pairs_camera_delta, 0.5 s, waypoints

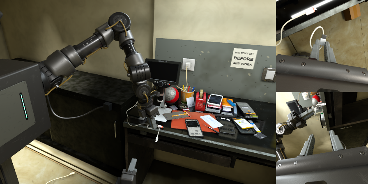R -17 303 855, 20 -41 89, 0 91 42, 43. L 73 164 1034, 28 85 45, 53 25 -81, 14. Camera 1400, 0 -91 -42

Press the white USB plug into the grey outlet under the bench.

R: position x=+0 y=+0 z=+0 rotation rx=-0.1 ry=+0.0 rz=-0.1 | L: position x=-35 y=+30 z=+36 rotation rx=-3.5 ry=-20.1 rz=-1.1 grip=-14
